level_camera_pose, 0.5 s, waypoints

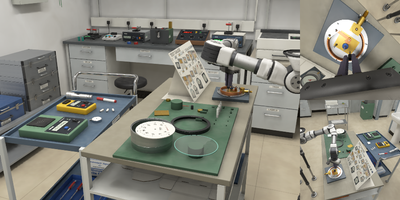R 429 553 1734, 0 100 0, 48 0 -88, 12. Base. Camera 632, -1 35 94, 100 2 0
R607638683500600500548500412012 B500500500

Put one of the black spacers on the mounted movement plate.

R607641683500600500548500412000
